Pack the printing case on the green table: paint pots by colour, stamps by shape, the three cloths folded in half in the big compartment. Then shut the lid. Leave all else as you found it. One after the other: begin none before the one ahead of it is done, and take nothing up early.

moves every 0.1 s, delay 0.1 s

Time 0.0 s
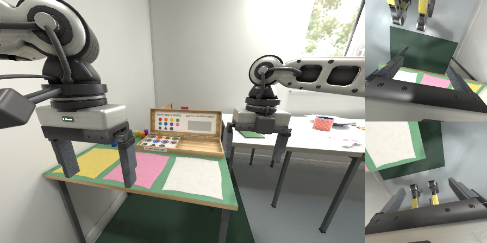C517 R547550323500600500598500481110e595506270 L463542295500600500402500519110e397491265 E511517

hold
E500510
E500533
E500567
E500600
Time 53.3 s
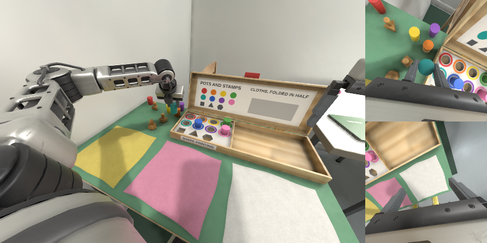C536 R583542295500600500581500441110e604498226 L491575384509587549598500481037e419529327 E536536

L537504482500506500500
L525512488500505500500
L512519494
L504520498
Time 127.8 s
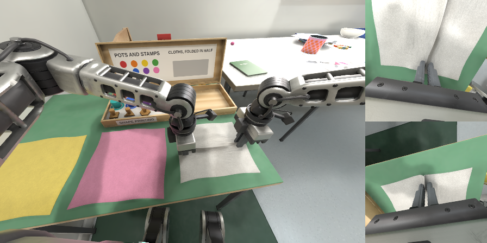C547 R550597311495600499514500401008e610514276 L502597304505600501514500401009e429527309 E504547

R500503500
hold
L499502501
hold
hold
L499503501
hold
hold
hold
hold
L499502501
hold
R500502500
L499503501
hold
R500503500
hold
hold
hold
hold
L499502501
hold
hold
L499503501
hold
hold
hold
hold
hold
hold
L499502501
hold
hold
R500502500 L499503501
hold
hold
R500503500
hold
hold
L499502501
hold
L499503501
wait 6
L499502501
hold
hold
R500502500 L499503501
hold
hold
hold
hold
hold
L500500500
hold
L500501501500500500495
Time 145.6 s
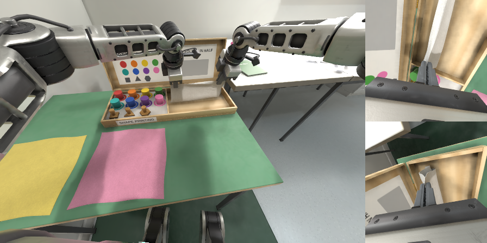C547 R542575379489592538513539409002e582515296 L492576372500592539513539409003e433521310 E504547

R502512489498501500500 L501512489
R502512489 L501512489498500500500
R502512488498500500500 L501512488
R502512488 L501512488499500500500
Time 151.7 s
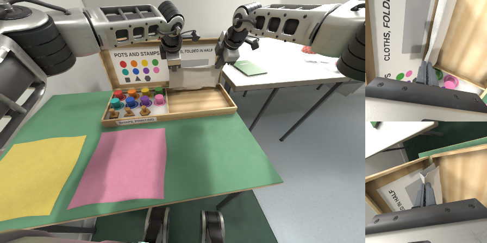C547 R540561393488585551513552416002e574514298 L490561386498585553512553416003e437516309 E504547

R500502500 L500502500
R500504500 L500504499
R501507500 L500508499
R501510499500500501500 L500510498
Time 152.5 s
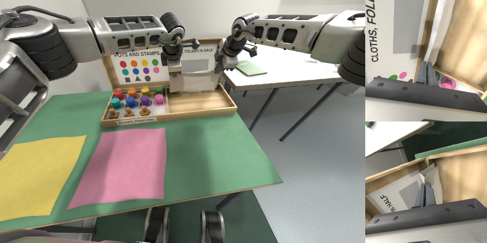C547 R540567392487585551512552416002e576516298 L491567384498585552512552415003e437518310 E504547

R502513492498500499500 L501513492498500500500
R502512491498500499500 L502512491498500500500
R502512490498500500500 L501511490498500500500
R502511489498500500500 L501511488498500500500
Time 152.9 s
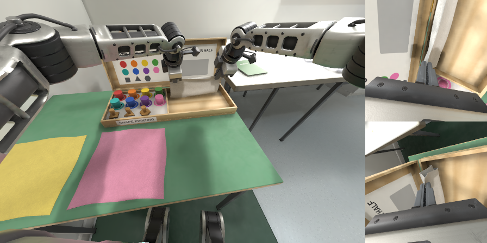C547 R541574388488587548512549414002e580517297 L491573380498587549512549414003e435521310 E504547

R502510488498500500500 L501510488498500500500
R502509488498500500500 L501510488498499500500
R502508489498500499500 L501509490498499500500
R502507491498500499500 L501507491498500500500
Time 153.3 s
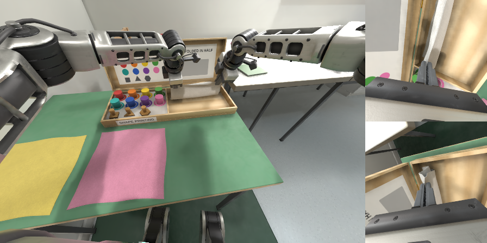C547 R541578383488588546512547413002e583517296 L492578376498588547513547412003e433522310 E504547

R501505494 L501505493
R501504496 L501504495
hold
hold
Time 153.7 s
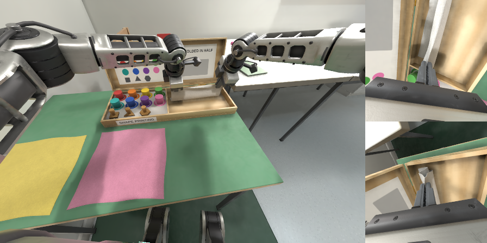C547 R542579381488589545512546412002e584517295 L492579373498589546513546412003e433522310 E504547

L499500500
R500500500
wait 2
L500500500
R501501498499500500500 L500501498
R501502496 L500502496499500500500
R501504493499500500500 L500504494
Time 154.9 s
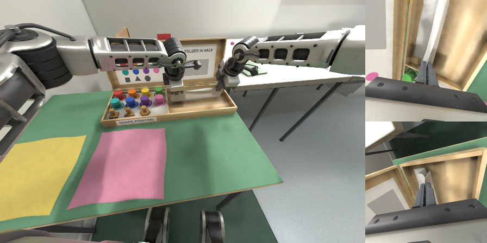C547 R542582376488590543513544411002e588516294 L493582369499590544513543411003e431523309 E504547

R502508487e504496497 L502508487
R502508487498500499500e505495496 L502508487498500500500e498499499
R503508486498500500500 L501508486498500500500
R503508486498500500500 L502508486498500500500
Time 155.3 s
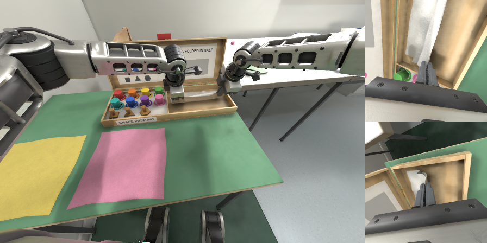C547 R543585371489591540513541410002e589515293 L493585364499591542513542410003e430524309 E504547

R502508486 L501508486498500500500
R502507486498500500500 L501507487498500500500
R502507486 L502507487
R502506488498500499500 L502506488499500500500
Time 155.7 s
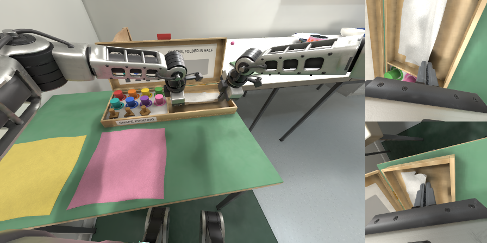C547 R544589364489592538513539409002e593515290 L494589358500592539513539409003e429525309 E504547

R502505490 L501505490499500500500
R501504493 L501504492
R501503495 L501503494499500500500
R501502497
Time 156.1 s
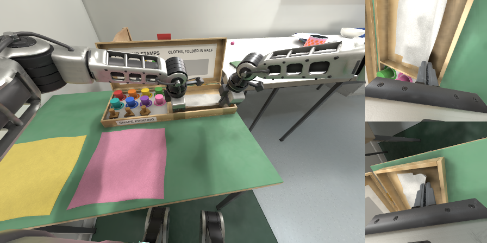C547 R544590361489593536513538408002e594515290 L495591354500592539513538408003e428525309 E504547

hold
hold
R500500500499500500512 L500500500500500500512
hold
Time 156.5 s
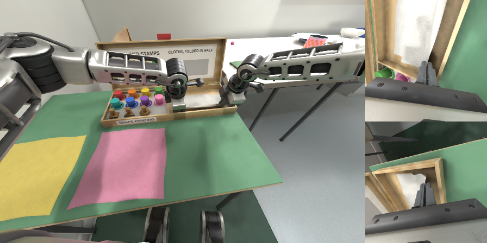C547 R545591360489593536513537408002e595515289 L495591353500593538513538408005e428525309 E504547

hold
L500500500
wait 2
R500496500 L500497499
R500492499 L500493498
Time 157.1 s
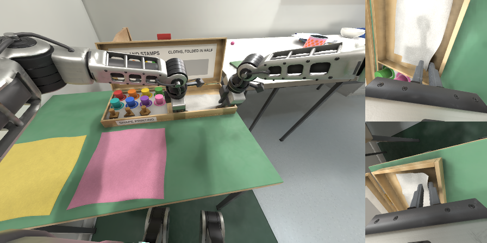C547 R545591360489593536513537408014e595515289 L495591353500593538513538408015e428525309 E504547

R501488497501501500500 L501488498499500500500
R501485497500501500507 L501484497499500500507
R501480497498500500500 L500480497498500500500
R501477497497500500509 L499477497496500500509
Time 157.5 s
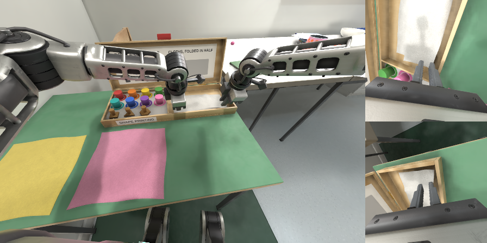C547 R545585359490593536513537408021e596512288 L495585352500593537513537408021e428522309 E504547

R502475498496500499500 L499475498495500499500
R502476499494500499506 L499476499495500499506
R501478499495500499500 L499479499495500499500
R501483499496500500503 L499482499496500500503
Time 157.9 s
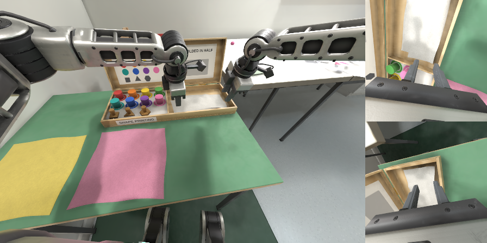C547 R546576358491595530513531406037e595509287 L495576351501595531513531406037e427519308 E504547

R501487499497500500500 L499487499497500500500
R501491500498500500500 L500491499497500500500
R500495500
R500498500499500500500e497496500 L500498500
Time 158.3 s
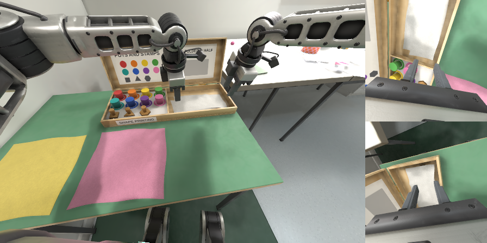C547 R546570358491596526513527405040e594507287 L495570351501597526513525404040e428516308 E504547

R500500500
hold
L500501501500499500496
L500503502
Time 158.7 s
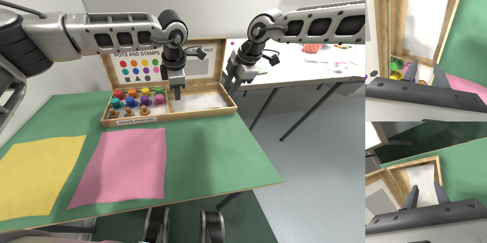C547 R546569358491596525513526404040e594506287 L494570351501597526513525404039e428516308 E504547

L500506504498500499492
L501510507496500499500
L501513509495500499487
L501517511494500499500
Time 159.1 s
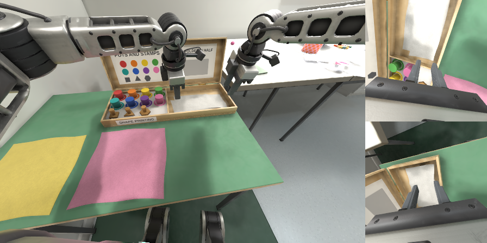C547 R546570358491596525513526404040e594506287 L495572353502597523514522404028e429518308 E504547

L501519513493500499492
L502521514493500499500
L502521513494500499495
L501522510495500499500
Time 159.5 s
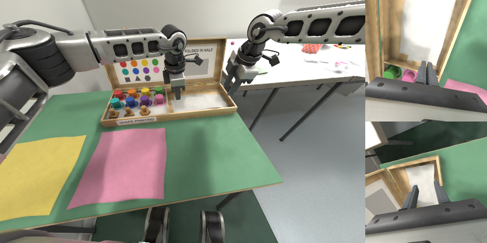C547 R546570358491596525513526404040e594506287 L495580358503599513514512402004e434523310 E504547

L500523506
L500522503499500500500
L500518501
L500514500
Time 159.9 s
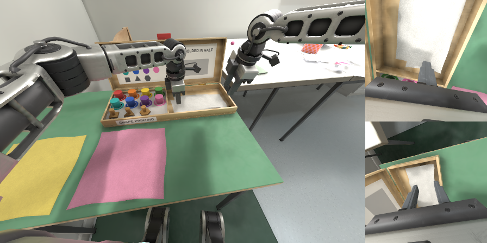C547 R546570358491596525513526404040e594506287 L495590361504600508515507401000e438530311 E504547

L501509500
L500505500
hold
hold
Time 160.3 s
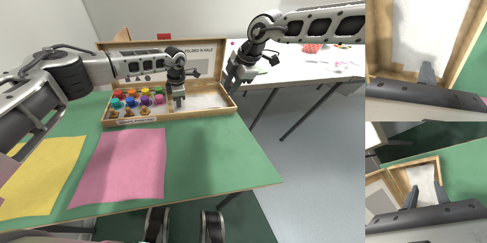C547 R546570358491596525513526404040e594506287 L496594361504600508515507401000e438531311 E504547

hold
hold
L500500500
hold
L500501500
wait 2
L500500499
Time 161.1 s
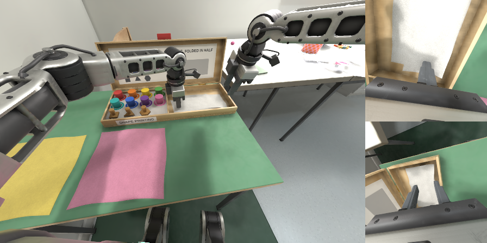C547 R546570358491596525513526404040e594506287 L495594361504600508515507401000e438531311 E504547

L500500497
L500500496
L500501496
L500501495
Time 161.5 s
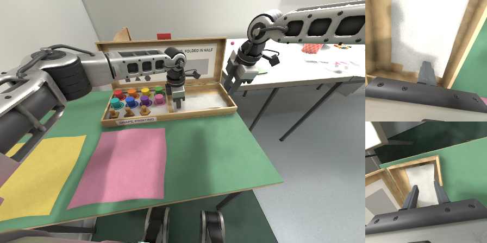C547 R546570358491596525513526404040e594506287 L495594360504600508514508401000e437531311 E504547

L499501495
L499501496
hold
hold
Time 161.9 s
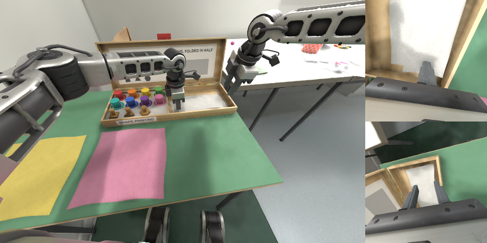C547 R546570358491596525513526404040e594506287 L495594358504600508515508401000e435531311 E504547

hold
L501501501
L501501503
L501501505
L500502506
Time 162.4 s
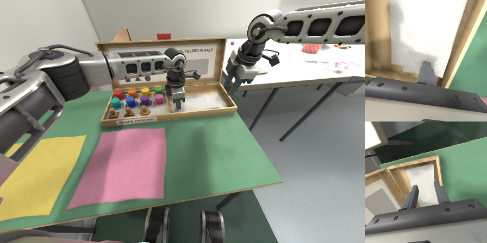C547 R546570358491596525513526404040e594506287 L495594359504600508515507401000e437531311 E504547

L500501506
L500501506
L500501506
L500501506
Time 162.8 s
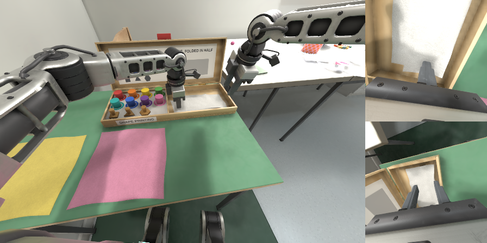C547 R546570358491596525513526404040e594506287 L496594361504600508515507401000e438531311 E504547

L500501505
hold
L500501501
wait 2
L500496501
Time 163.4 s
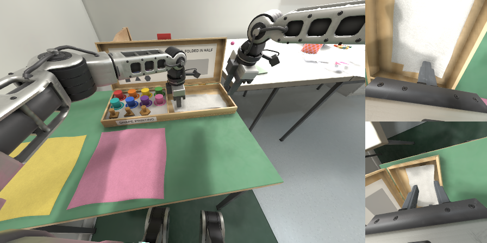C547 R546570358491596525513526404040e594506287 L496594362504600508515507401000e439532311 E504547

L500491500
L500484500
L499479499501500500510
L499474495503500500500
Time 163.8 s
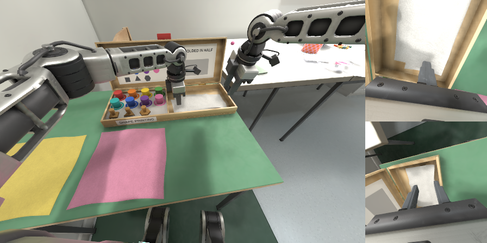C547 R546570358491596525513526404040e594506287 L496588362504600509515508401010e438529311 E504547

L499472489505500500515
L499472484507500501500
L498474482508500501510
L498478482508500501500
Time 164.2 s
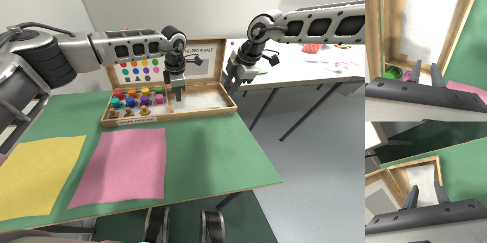C547 R546570358491596525513526404040e594506287 L495577356503598518514518403035e431521309 E504547

L498482485507500501505
L499486489505500501500
L499490493503500501500
L499495496
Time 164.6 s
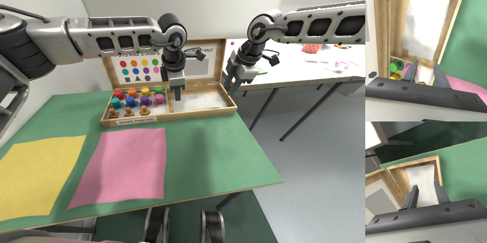C547 R546570358491596525513526404040e594506287 L494570351502596527514526404040e427517308 E504547

hold
hold
hold
R496500496 L496501496
R491501491499500499500 L491501492499501500500
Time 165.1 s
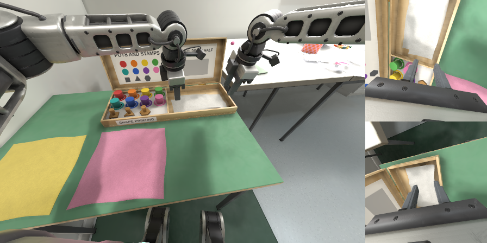C547 R546570358491596525513526404040e594506287 L494570351502596526514526404040e427517308 E504547

R485502486 L485502487498501500500
R480503483498500500500 L481502484498500499500
R475503478497501500500 L475503479497500499500
R471503474496501500500 L471503475496501500500
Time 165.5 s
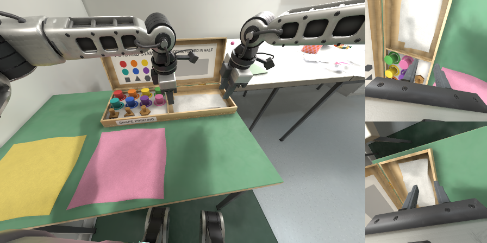C547 R539571352491597523513524404040e593504287 L487571345503597524514524404040e420517306 E504547

R469503472496500499500 L469503473496501500500
R469504472496500499500 L470503473496501500500
R469504472496501500500 L469504473496501500500
R469504472496501500500e483492505 L469504474496501500500e469501479
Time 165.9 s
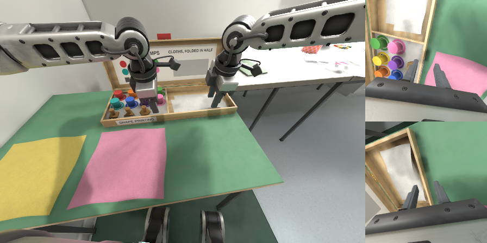C547 R526572340493598518512518402040e588502289 L474572333503598519512518402040e406518299 E504547

R469504471497500500500e481491505 L469504473496500500500
R469504471497500499503 L470503473496500500503
R469504472496501500500 L469504473496501500500
R469503473496501500500 L469504474496501500500
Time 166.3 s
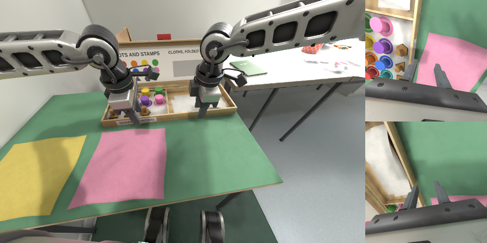C547 R512574328494599513511514402043e580499291 L461574322504599514511513402043e393520290 E504547

R469504472496500500500 L469504473496500500500
R469504472496500500500 L469503473496501500500
R469504472496501500500 L469503473496501500500
R469504472497501499500 L470504474496501499500
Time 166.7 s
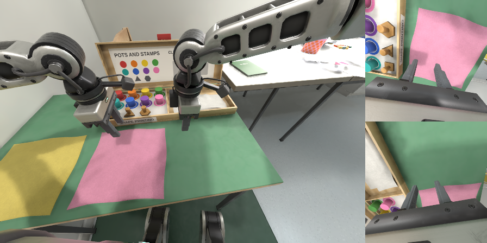C547 R499576316494600507511508401043e570498294 L448575310504600508510508401043e382523276 E504547

R469504472497500499500 L470504474496500500500
R469504472496500500500e470498501 L470504474496500500500
R472508475496501500500e472501501 L473508477497501500500
R476513479497501500500 L478514481497501500500
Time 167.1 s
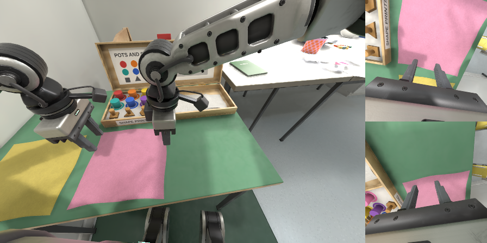C547 R486577304495600502510502401043e557497295 L435577299505600503510503400043e373527259 E504547

R484522486 L486522487
R490529492 L493529493
R495531497 L497530497
R498528499 L500528499
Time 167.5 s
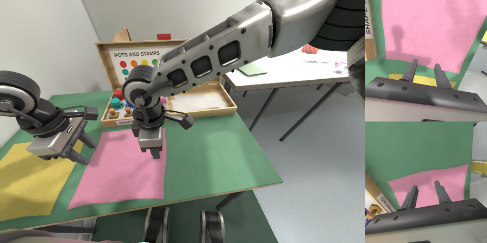C547 R479589299495600500509501400043e547503297 L429589294505600501509500400043e371531248 E504547

R500522500 L501521500
R500515500 L501515500
R500508501 L501508500
hold
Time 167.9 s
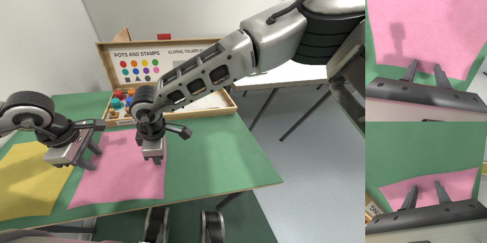C547 R479596299495600500509501400043e545507298 L430596294505600501509500400043e371532249 E504547

R500500500
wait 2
R500500501 L499500502
R500500502 L499500504
L500500504
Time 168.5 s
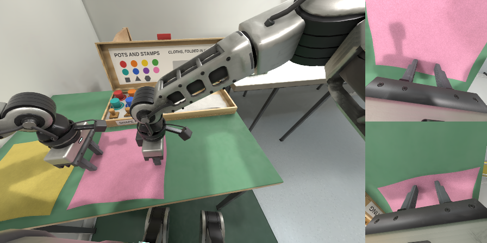C547 R479596299495600500509501400043e545507298 L430596295505600501509500400043e371532250 E504547

hold
hold
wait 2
R500502500 L500501500
R500503500 L500502500
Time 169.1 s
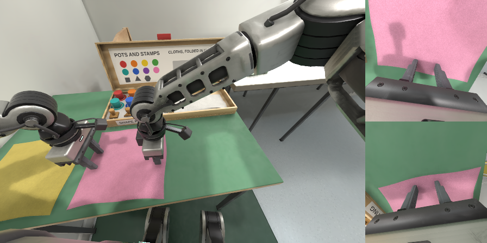C547 R479596299495600500509501400043e545507298 L430596296505600501509500400043e371532250 E504547

R500503500 L500503500
R500503500500500500494 L500502500500500500494
R500503500
L500501500
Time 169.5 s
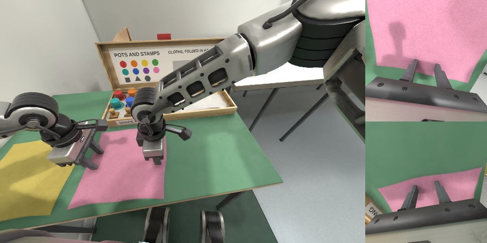C547 R479597299495600500509500400037e545507299 L430597296505600501509501400037e371532251 E504547

L500502500
R500503501500500500494 L500502500499500500494
hold
R500503501500500500497
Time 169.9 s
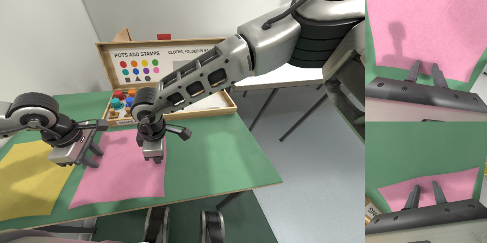C547 R479597299495600500509500400032e545508299 L430597296505600500509500400032e371532251 E504547

hold
R500502501500500500495 L500503500500500500494
hold
R500503500500500500497
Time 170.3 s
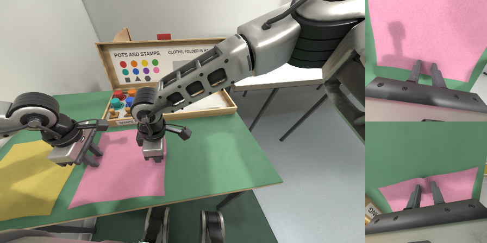C547 R479597299495600499509500400026e545508299 L430597296505600501509500400026e371532251 E504547

hold
hold
L500502500
R500503500500500500495 L500502500500500499493
L500503500
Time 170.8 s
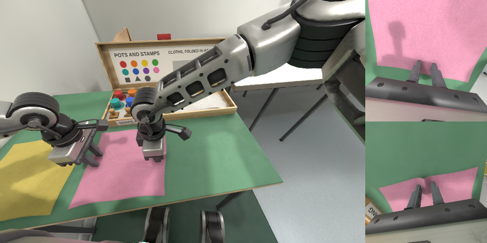C547 R479597299495600499509500400020e545508299 L430597296505600501509500400025e371532251 E504547

hold
hold
R500504500500500500493 L500503500500500500494
L500502500
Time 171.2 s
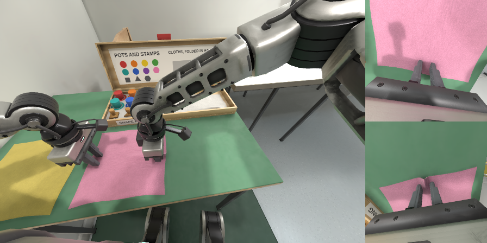C547 R479597299495600500509500400014e545508299 L430597296505600501509500400015e371532251 E504547

R500503501 L500502500500500500497
L500503500
R500503500500500500493 L500503500500500500494
R500503500500500500493 L500502500500500500494
